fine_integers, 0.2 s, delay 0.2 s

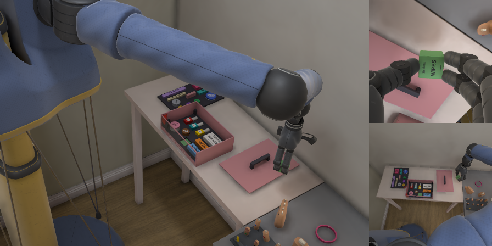R 626 -621 132, 1 -2 -100, -94 -35 0, 32, tips 0 -27 176, 15 28 178, -15 28 178. Camera -454 -1245 1325, 51 56 -65, 76 -65 4
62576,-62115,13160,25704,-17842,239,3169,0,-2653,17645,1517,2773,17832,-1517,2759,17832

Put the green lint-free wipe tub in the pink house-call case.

59339,-51215,14187,27680,-13918,217,1679,0,-1603,17367,1517,1895,17624,-1517,1881,17623
